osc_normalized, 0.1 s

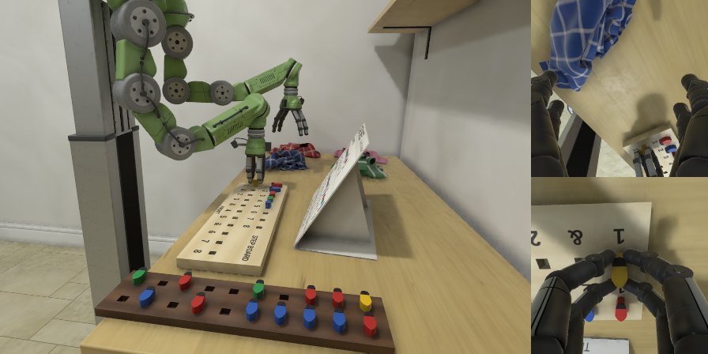R 382 24 54, 0 -1 -100, 17 99 -1, 6, tips 19 -11 146, 18 11 147, -18 10 146, -18 -10 146. L 520 312 188, 0 0 -100, 73 -68 0, 126, tips 18 74 147, 18 -74 147, -18 -74 147, -18 74 147. Base. Camera 406 -1120 379, 1 96 -27, 100 0 1

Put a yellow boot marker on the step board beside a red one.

[-0.001, -0.002, -0.019, 0.000, 0.000, 0.000, 1.00, 0.000, 0.000, 0.000, 0.000, 0.000, 0.000, 0.000, 0.000, 0.000, 0.000, 0.000, 0.000, 0.000, 0.000, 0.000, 0.000, 0.000, 0.000, -1.00, 0.000, 0.000, 0.000, 0.000, 0.000, 0.000, 0.000, 0.000, 0.000, 0.000, 0.000, 0.000, 0.000, 0.000, 0.000]
